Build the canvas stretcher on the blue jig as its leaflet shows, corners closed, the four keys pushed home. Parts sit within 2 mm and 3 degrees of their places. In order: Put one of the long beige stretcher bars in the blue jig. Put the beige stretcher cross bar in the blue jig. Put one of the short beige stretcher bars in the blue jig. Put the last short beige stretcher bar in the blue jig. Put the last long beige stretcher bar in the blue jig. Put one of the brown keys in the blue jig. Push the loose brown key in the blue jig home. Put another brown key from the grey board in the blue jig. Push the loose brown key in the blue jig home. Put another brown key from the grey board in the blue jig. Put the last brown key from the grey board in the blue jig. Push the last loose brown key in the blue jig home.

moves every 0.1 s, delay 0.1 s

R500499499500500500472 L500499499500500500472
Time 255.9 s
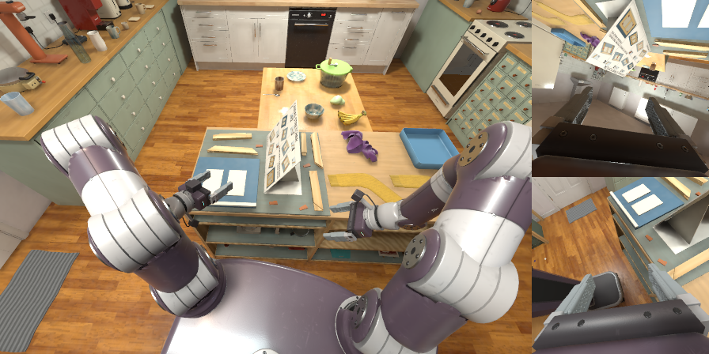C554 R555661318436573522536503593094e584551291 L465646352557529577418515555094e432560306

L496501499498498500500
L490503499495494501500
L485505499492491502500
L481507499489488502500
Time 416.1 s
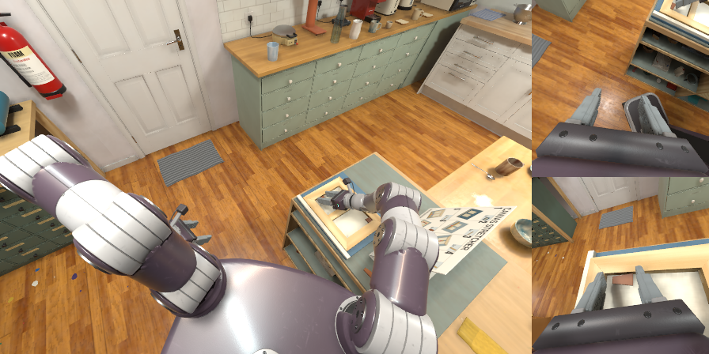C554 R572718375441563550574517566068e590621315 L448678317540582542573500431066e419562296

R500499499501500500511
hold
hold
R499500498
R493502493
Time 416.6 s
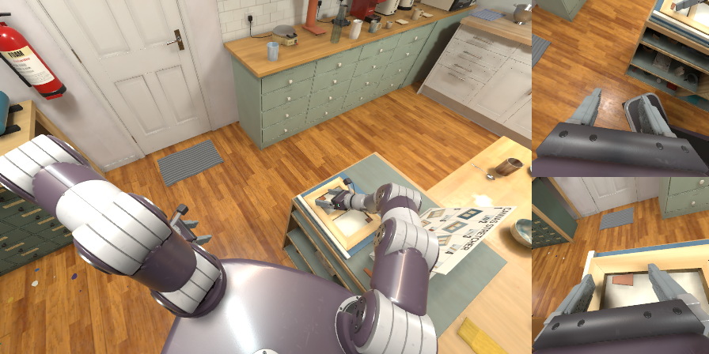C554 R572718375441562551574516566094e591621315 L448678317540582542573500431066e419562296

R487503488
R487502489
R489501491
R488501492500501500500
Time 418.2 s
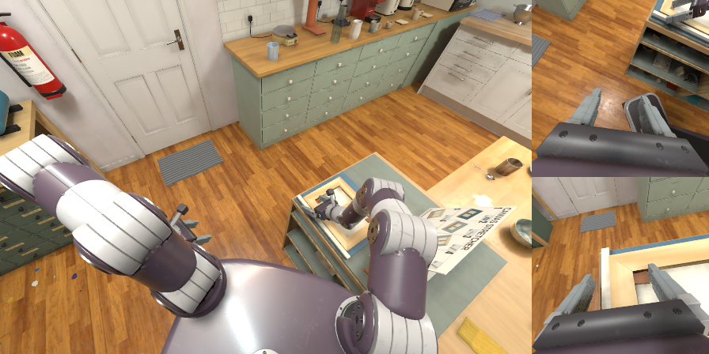C554 R558721369459565565585500553094e577616316 L448679317540582542573500431066e420562296

hold
R501500499
R503498500
R505491499
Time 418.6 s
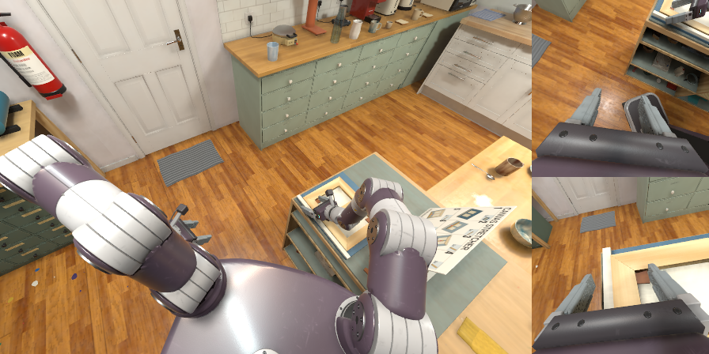C554 R558721368460565565585500553094e577616316 L448678317540582542573500431066e419562296

R507484497
R507484493
R507488490
R505492492
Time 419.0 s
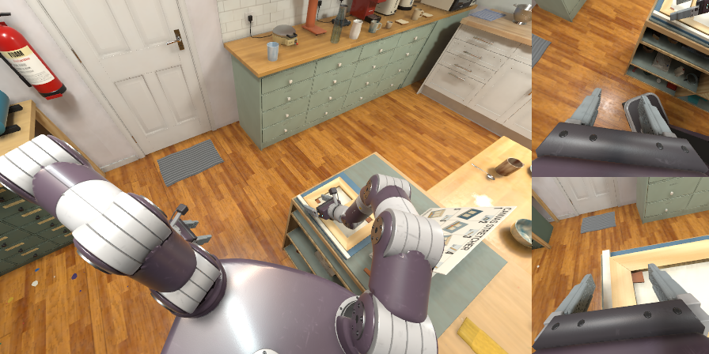C554 R560716367460565565585501552094e579610315 L448679317540582542573500431066e419562296

R503495496
hold
hold
hold
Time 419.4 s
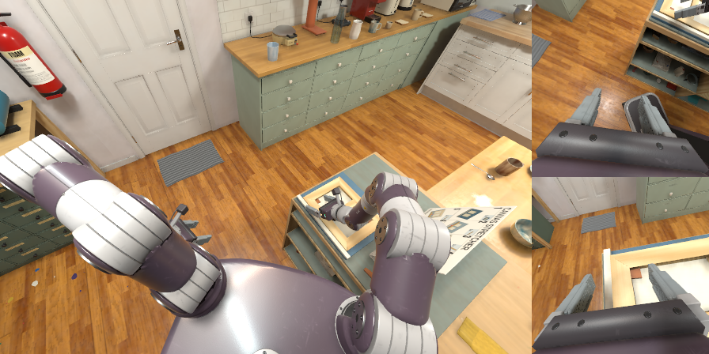C554 R562714365459565565585501553094e581608314 L448678318540582542573500431066e420562296

R500499498
hold
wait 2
R503492494
R506485487500501499466
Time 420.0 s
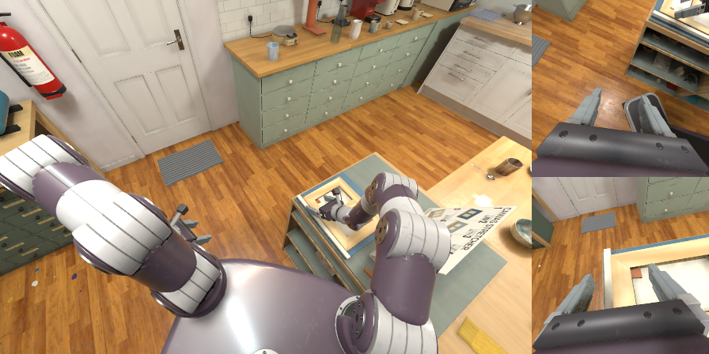C554 R562714365459565565585501553094e581608314 L448678317540582542573500431066e420562296

R513488473499502499500
R519495461499503499500
R522497454499504499500
R523498452498505500500
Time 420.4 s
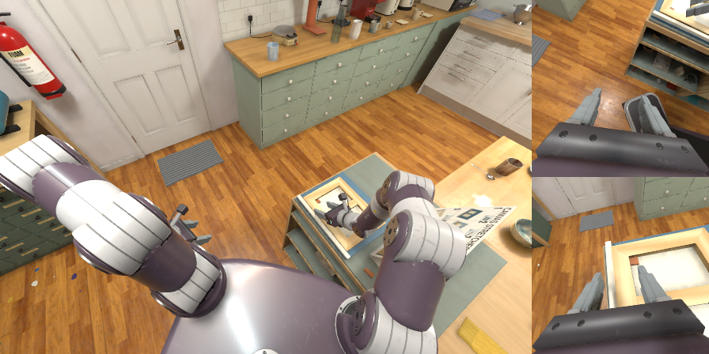C554 R567709354462566565587500550060e586602310 L448679317540582542573500431066e420562296

R523500452498505500500
R523500452498506499500
R523501451498507499500
R522502451498508499500
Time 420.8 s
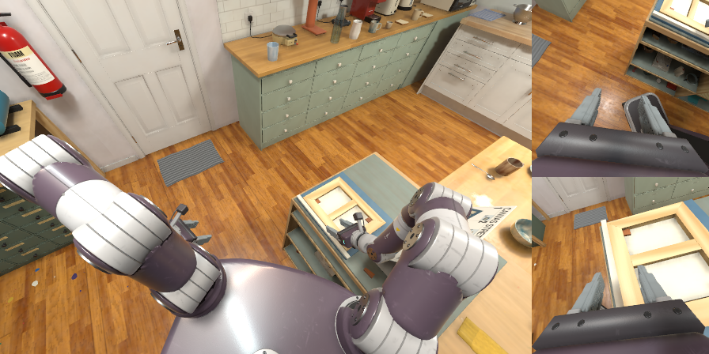C554 R577709333468568566590501543060e599600299 L448678318540582542573500431066e419562296

R521503450498510499500e533504461
R521504451498511499500
R522505450497513499500
R522506451496514499500
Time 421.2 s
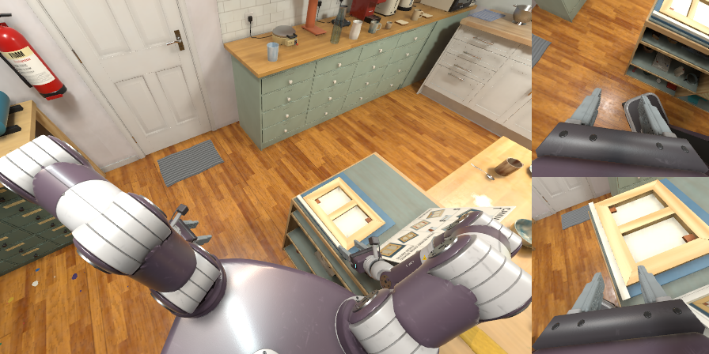C554 R586710312479570569596500529060e613603281 L448679318540582542573500431066e419563296

R524506452495516499500
R525505454495517499500
R526505459494517499500
R527505464493517500500
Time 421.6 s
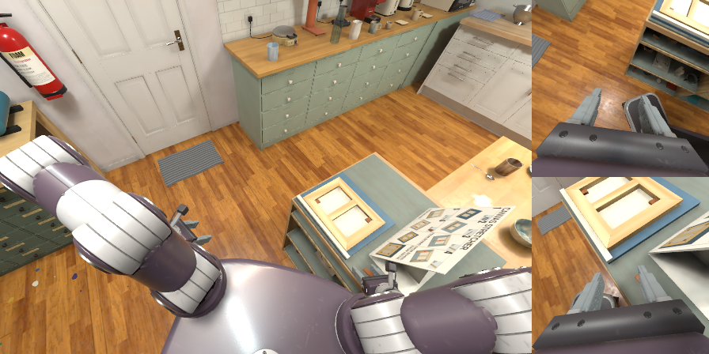C554 R596712292496573568600500506060e620604255 L448679318540582542573500431066e419563297

R527504467493518500500
R526503469493518501500
R526504469493518501500
R526504469493517501500
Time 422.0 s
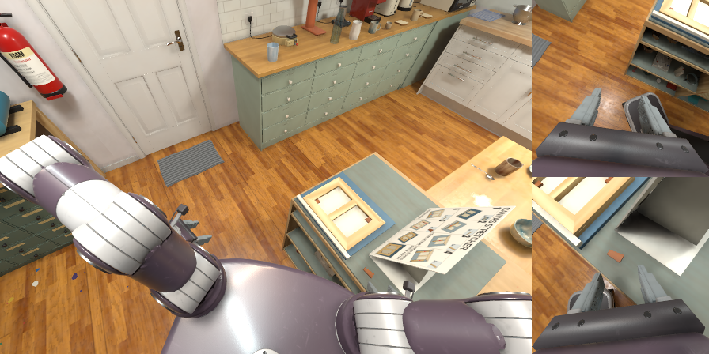C554 R607714277512579560598500480060e621602241 L448679318540582542573500431066e419563297

R525503470493516502500
R523502473494516502500
R517502479496512502500
R512501486497508501500
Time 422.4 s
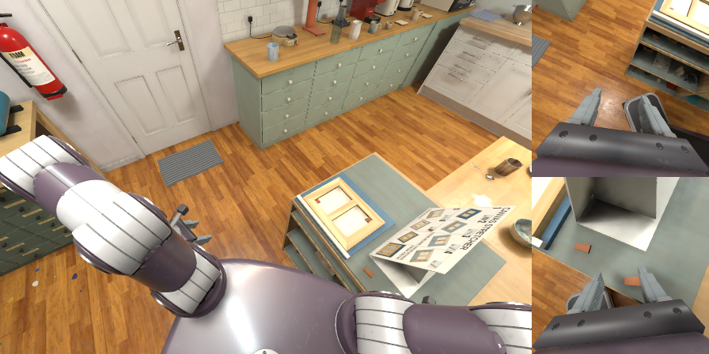C554 R618716265523585548590500456060e620599234 L448679318540582542573500431066e419563297

R508501492497505500500
R504500496498503500500
hold
R500500499
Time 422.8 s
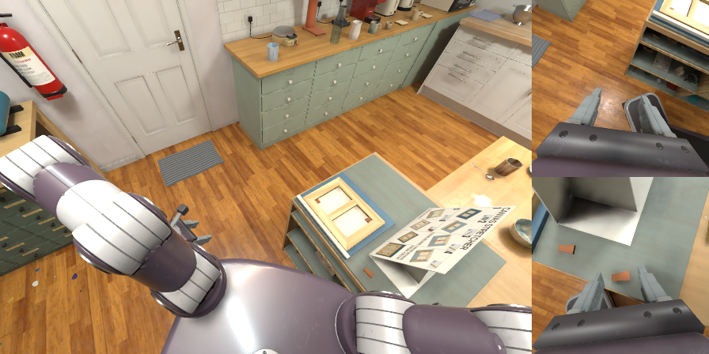C554 R622716260526586543586500449060e620598232 L448679318540582542573500431066e419563297

hold
hold
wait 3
R499499501
hold
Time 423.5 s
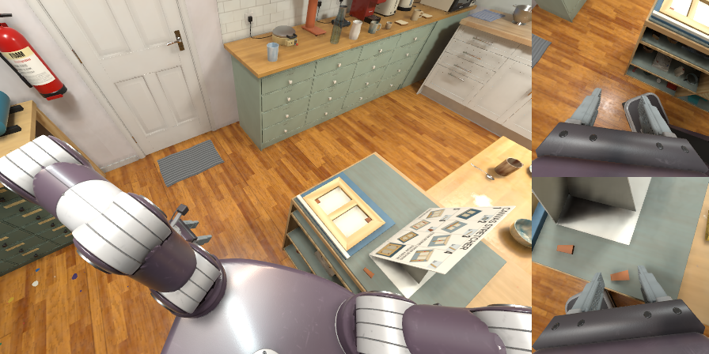C554 R622717260526587543586500449060e620598232 L448679318540582542573500431066e419563297

R500500501
R500500501
hold
R500501501500500500505
R500507503
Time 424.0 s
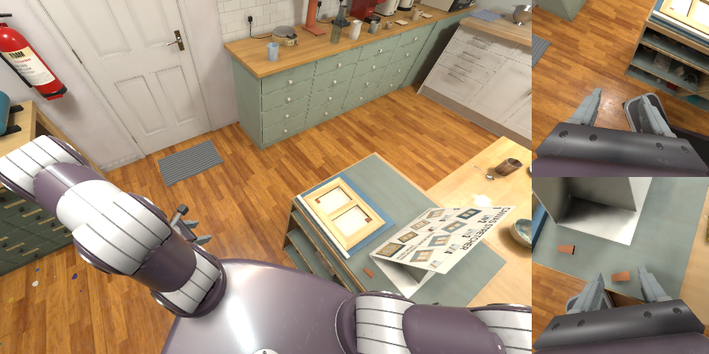C554 R621717260526587543586500449060e620598233 L448679318540582542573500431066e419563297

R500514506500501500497
R500517506
R500517504
R500513502
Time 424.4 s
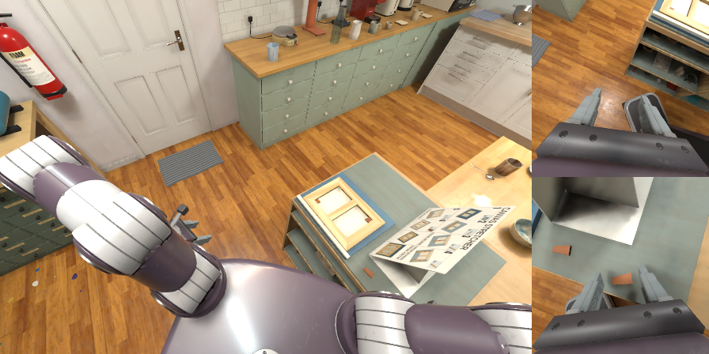C554 R622722262526587543585500448062e621604235 L448679318540582542573500431066e419563297

R500508501
R499503500
hold
R500500500
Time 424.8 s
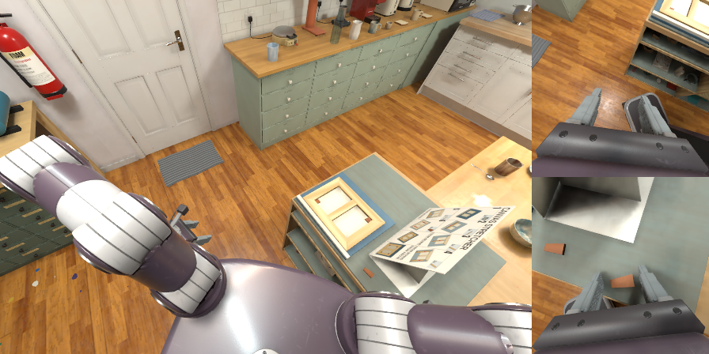C554 R622726263526587543585500448062e621608236 L448679318540582542573500431066e419563297

R500500500500500501460
R500500500500500500460
R500500500500500500460
R500500500500500500490
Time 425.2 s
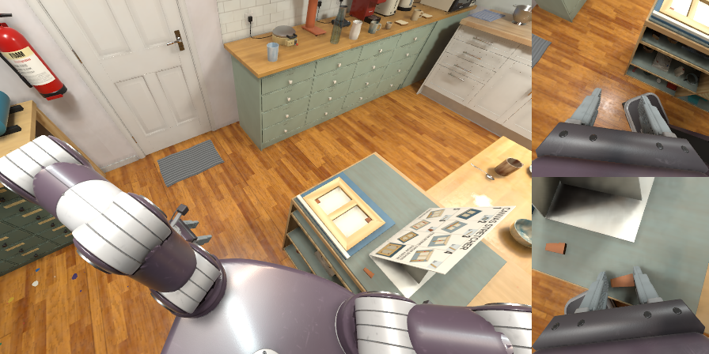C554 R621726263526587543585500448039e621608236 L448679318540582542573500431066e419563297

R500500500500500500490
R500500500500500500490
hold
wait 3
R500487501
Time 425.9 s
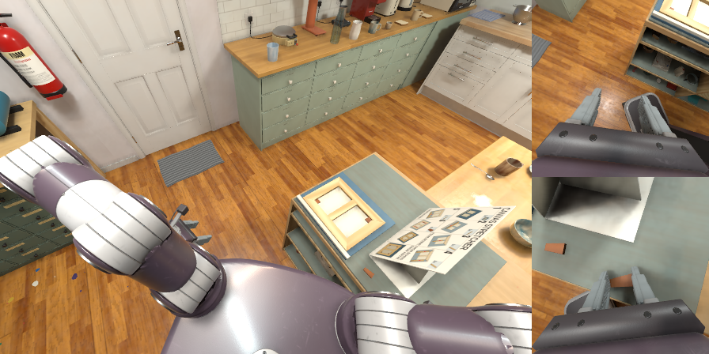C554 R621726263526587543585501448039e621608235 L448679318540582542573500431066e419563297

R499474502
R492467508500496500500
R485463516500492500500e498466513 Le501500500
R478463524500489500500
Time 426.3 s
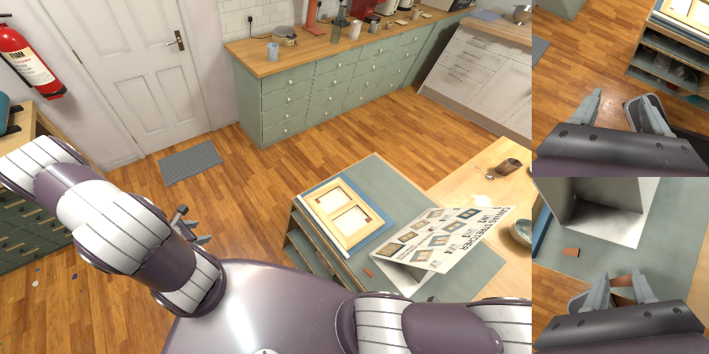C554 R619715265524587543587500451039e620599237 L448679318539582542573500431066e419563297

R474466529501486500500
R471466531501485500500
R471466531501485501500
R471469534501483501500
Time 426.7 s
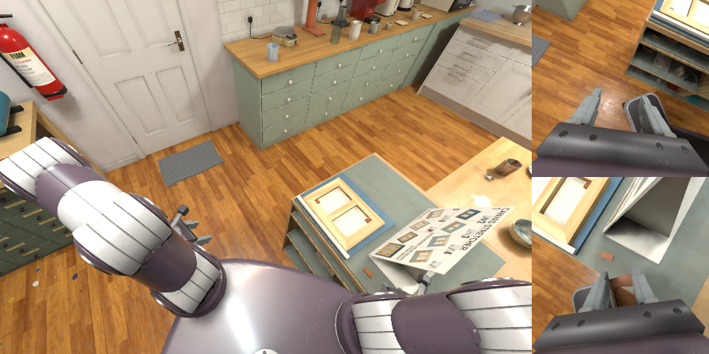C554 R608700277516587547595499469039e616584249 L448680318539582542573500431066e419564296

R472473537501482501500
R475481539501482501500
R480489541502482501500
R485499542502481501500
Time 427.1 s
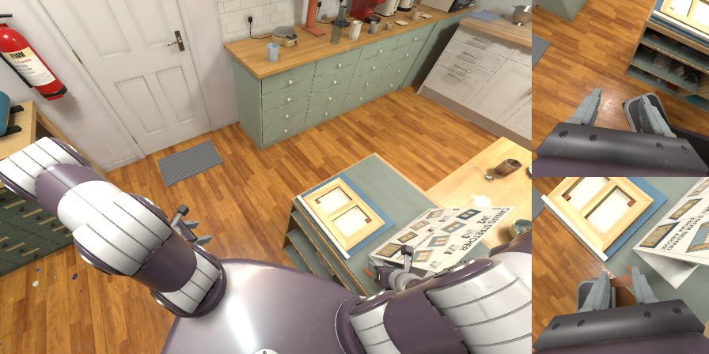C554 R598690293503587549600500495039e608572267 L448680318540582542573500431066e420564296

R489509543501481500500
R494519543501482500500
R498525542501483500500
R501529540500484500500
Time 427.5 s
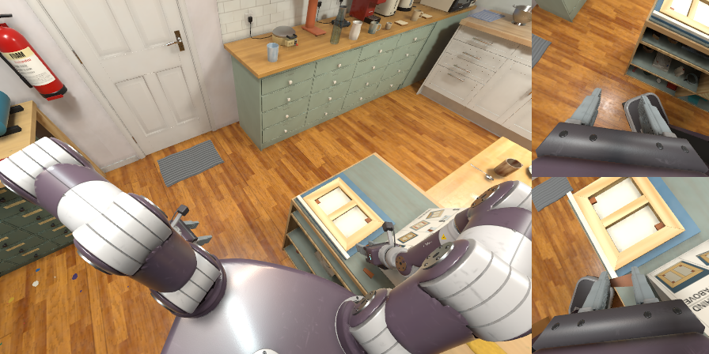C554 R594696312489587548597500522039e603575284 L448680318540582542573500431066e420564296

R503531538500485500500
R503531536501486500500
R503528532501488500500
R503520524500491500500
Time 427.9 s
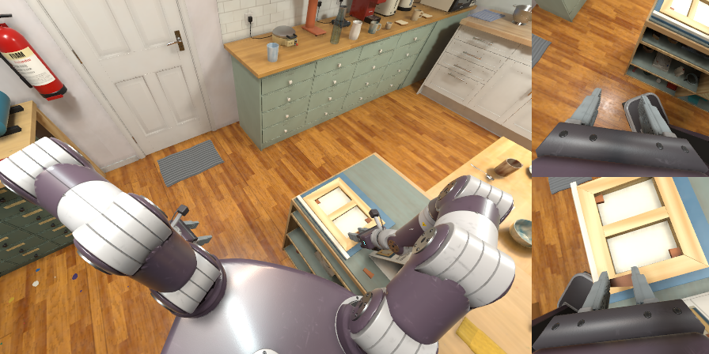C554 R595710328478587545590501544039e603589297 L448680317539582542573500431066e419564296

R502513516500493499500
R501508509501496499500
R501504504501498500500
R500501501
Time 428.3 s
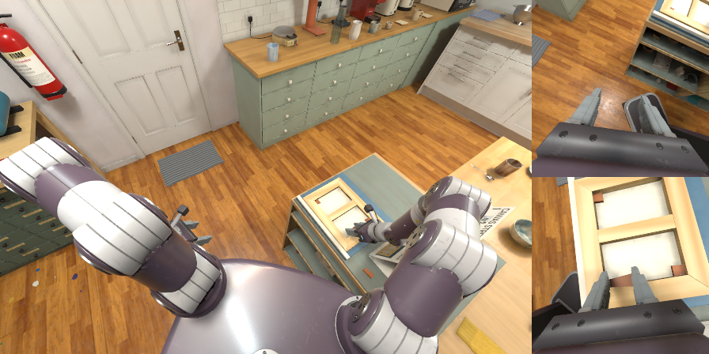C554 R595716335474587543586500552039e603596302 L448680317540582542573500431066e419564296

hold
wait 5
R500499498
hold
hold
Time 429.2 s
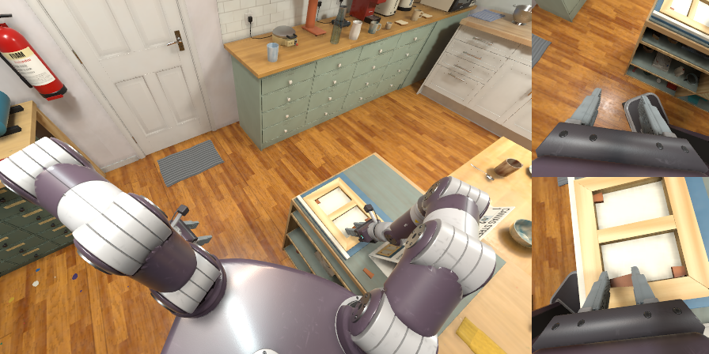C554 R595716335474587543585500552039e604597302 L448680318540582542573500431066e419564296

hold
R500505500
R500511502499500500500
R500512501
R500510499
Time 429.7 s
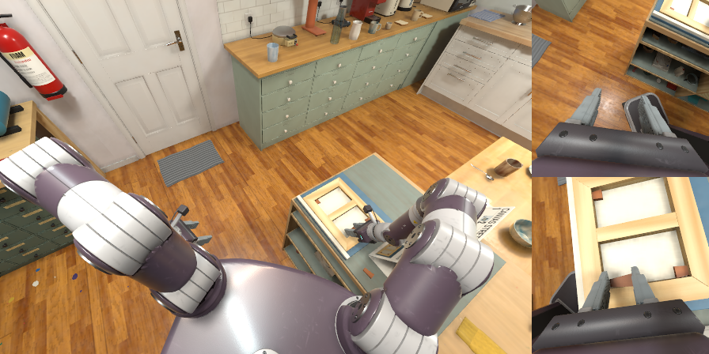C554 R595719335473587542585501552039e604599303 L448680318540582542573500431066e419564296

R500507497
R501505497
hold
hold
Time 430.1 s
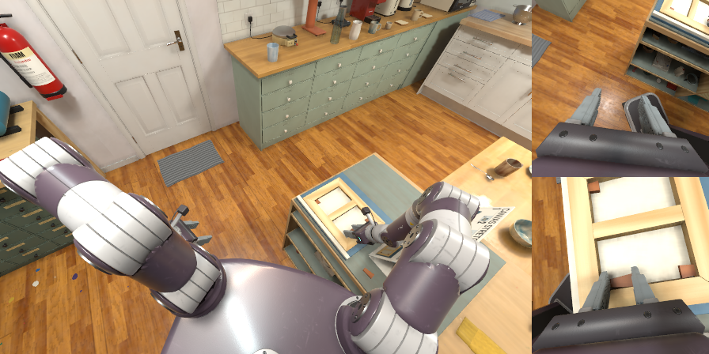C554 R595722335474587542585501552039e604603303 L448680318540582542573500431066e419564296

hold
hold
R501500499500500499514
R501500499500500499506
hold
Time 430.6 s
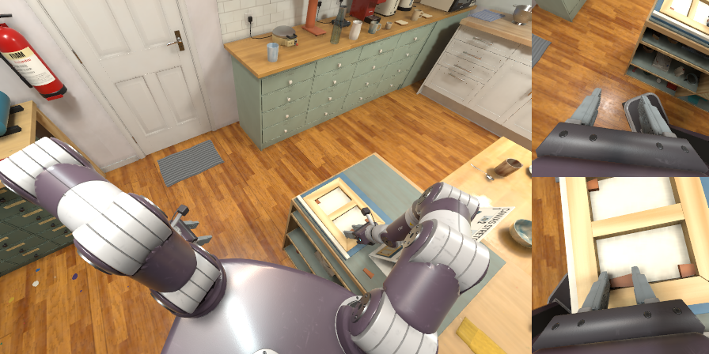C554 R596723335474587542585500552051e604603303 L448680318540582542573500431066e419564296

hold
R500498499
R500493499
R500488499500500501500
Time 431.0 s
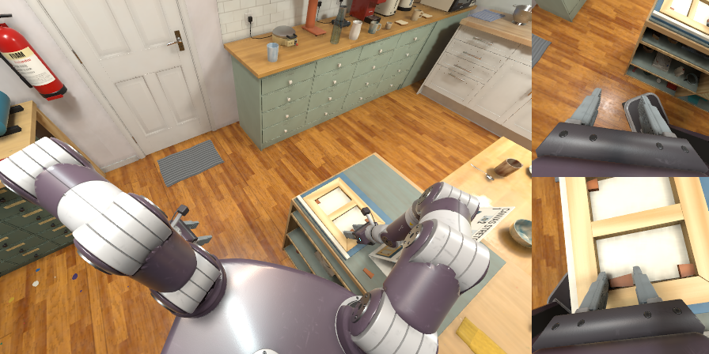C554 R596722335474587542585500552045e604603303 L448680318540582542573500431066e419564296

R500491499499498503500
R500496499497496505500
R500499499496496507500
R501500499496496508500
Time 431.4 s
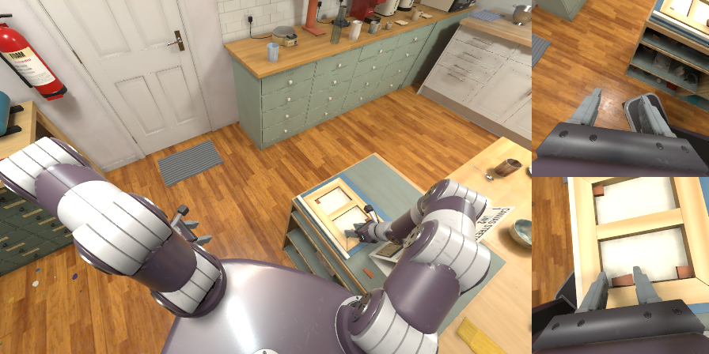C554 R596719335468587538583507555045e605600303 L448680318540582542573500431066e419564296

R501500499496496506500
R501499498497497503540
R500499499499499502540
R500499499500500501532
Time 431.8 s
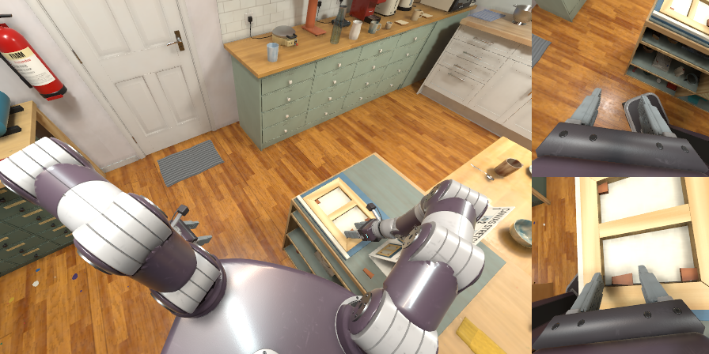C554 R596719335460586532580516558077e608602303 L448680317540582542573500431066e419564296

hold
hold
hold
R499499498
R493501494
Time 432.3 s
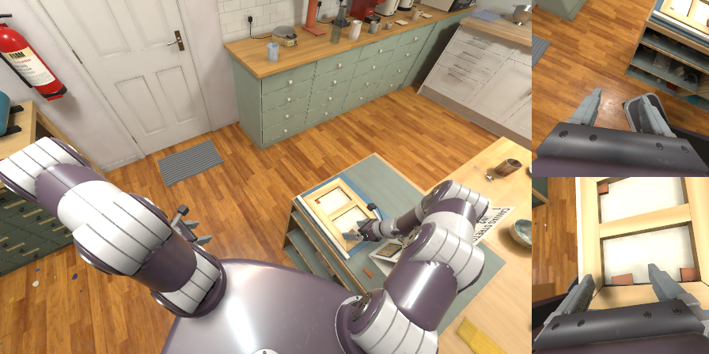C554 R596719335459586532580516558094e608602303 L448680318540582542573500431066e419564296

R488503489
R488503489
R489501491
R489500492
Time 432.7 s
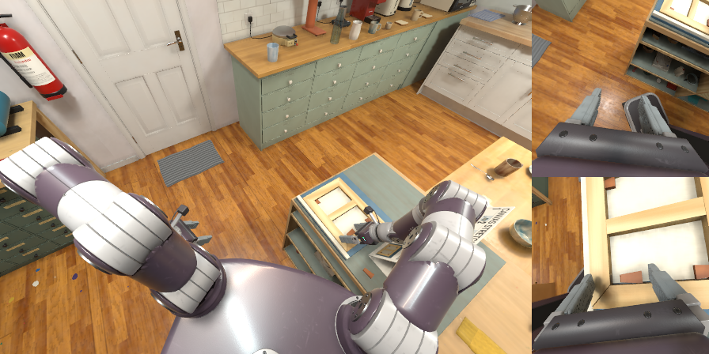C554 R592721331459586532580516558094e607602303 L448680318540582542573500431066e419564296

R490500493501500499500
R491500495502502497500
R491501496502503496500
R492501496503503496500
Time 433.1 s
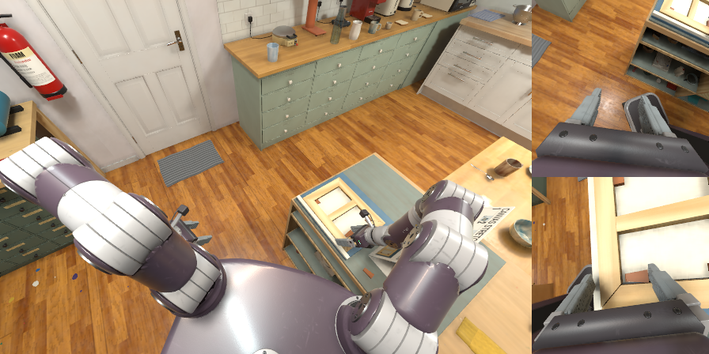C554 R588721329462586534581513557094e605602303 L448680318540582542573500431066e419564296

R493501496503503496500
R495501498503503496500
R496502499503503496500e494501503 Le501500500
R496501499502503496500
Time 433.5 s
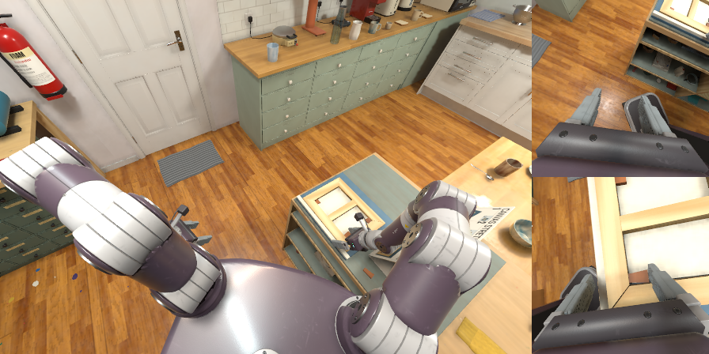C554 R585722328469587539584506554094e601602303 L448680318540582542573500431066e419564296

R496501497502503497500
R496500497
R495500496
hold
